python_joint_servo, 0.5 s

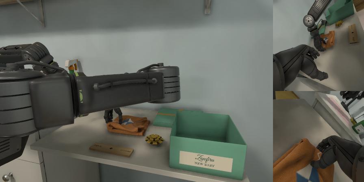R joints 89 32 -97 87 115 -63 -56, 507 -59 17, 3 -11 -99, -23 97 -12, 40, tips 13 13 104, 18 66 105, 3 66 105, -11 66 102, -23 68 92. L joints 108 51 -91 140 77 -68 57, 382 73 152, 0 0 -100, -80 61 0, 59, tips 12 -3 105, 18 -75 106, 3 -75 105, -11 -76 103, -23 -77 91. Torso joints 572. Base. Camera -58 -512 326, 84 50 -22, 50 -86 -2
right.servo_j([1.557, 0.562, -1.701, 1.520, 2.004, -1.105, -0.984])
right.gripper.move(0.040)
right.move_thumb(0.013, 0.013, 0.104)
right.move_index(0.018, 0.066, 0.105)
right.move_middle(0.003, 0.066, 0.105)
right.move_ring(-0.011, 0.066, 0.102)
right.move_little(-0.023, 0.068, 0.092)
left.servo_j([1.892, 0.898, -1.581, 2.440, 1.348, -1.184, 0.995])
left.gripper.move(0.059)
left.move_thumb(0.012, -0.003, 0.105)
left.move_index(0.018, -0.075, 0.106)
left.move_middle(0.003, -0.075, 0.105)
left.move_ring(-0.011, -0.076, 0.103)
left.move_little(-0.023, -0.077, 0.091)
torso.move(0.572)
base.move(0.000, 0.000, 0.000)

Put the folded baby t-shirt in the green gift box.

right.servo_j([1.554, 0.572, -1.698, 1.518, 2.006, -1.109, -0.995])
right.gripper.move(0.034)
right.move_thumb(0.013, 0.015, 0.105)
right.move_index(0.018, 0.063, 0.105)
right.move_middle(0.003, 0.064, 0.105)
right.move_ring(-0.011, 0.064, 0.102)
right.move_little(-0.023, 0.066, 0.092)
left.move_ring(-0.011, -0.075, 0.103)
left.move_little(-0.023, -0.078, 0.091)
